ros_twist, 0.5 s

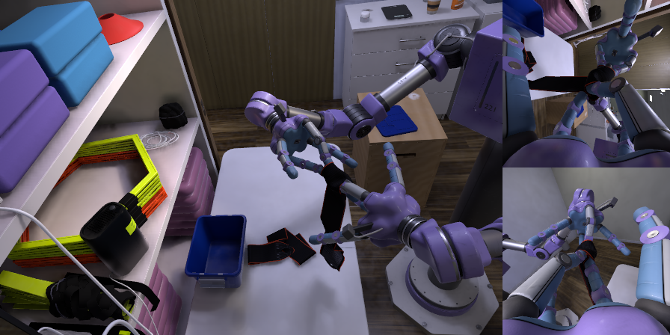R 687 -133 552, 0 99 -14, 49 -12 -86, 0, tips 0 -11 182, 116 0 177, 0 7 182, -116 0 177. L 682 -57 524, -10 -93 -34, 46 -35 82, 6, tips 0 14 176, 137 0 165, 0 -11 174, -137 0 165. Camera 1078 303 1140, -30 -66 -69, -83 54 -15

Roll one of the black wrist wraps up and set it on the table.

right_twist: {linear: {x: 0.000, y: 0.000, z: 0.000}, angular: {x: 0.00, y: 0.00, z: 0.00}}
right_gripper: {position: 0.000}
right_thumb: {thumb_x: 0.000, thumb_y: 0.000, thumb_z: 0.000}
right_index: {index_x: 0.000, index_y: 0.000, index_z: 0.000}
right_middle: {middle_x: 0.000, middle_y: 0.000, middle_z: 0.000}
right_ring: {ring_x: 0.000, ring_y: 0.000, ring_z: 0.000}
left_twist: {linear: {x: -0.003, y: -0.020, z: -0.003}, angular: {x: -0.46, y: 0.11, z: 0.29}}
left_gripper: {position: 0.004}
left_thumb: {thumb_x: 0.000, thumb_y: 0.000, thumb_z: 0.000}
left_index: {index_x: -0.013, index_y: 0.000, index_z: 0.009}
left_middle: {middle_x: 0.000, middle_y: 0.000, middle_z: 0.000}
left_ring: {ring_x: 0.013, ring_y: 0.000, ring_z: 0.009}
